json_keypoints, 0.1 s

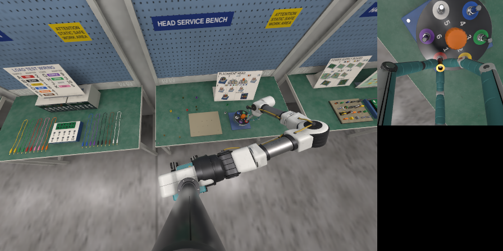R 331 -666 134, 1 -1 -100, 36 -93 1, 10, tips 0 -11 199, 9 6 199, -10 6 199. Base. Camera 28 -28 1180, 35 -9 -93, -26 -96 -1
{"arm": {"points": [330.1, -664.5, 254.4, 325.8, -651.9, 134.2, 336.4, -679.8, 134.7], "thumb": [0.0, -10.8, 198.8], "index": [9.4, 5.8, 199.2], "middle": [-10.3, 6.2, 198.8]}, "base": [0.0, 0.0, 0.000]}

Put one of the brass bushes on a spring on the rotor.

{"arm": {"points": [330.1, -664.5, 241.0, 327.5, -656.5, 120.9, 334.6, -675.2, 121.2], "thumb": [0.0, -4.1, 196.8], "index": [0.4, 1.3, 195.8], "middle": [-0.5, 1.0, 194.9]}, "base": [-0.1, -0.1, 0.000]}
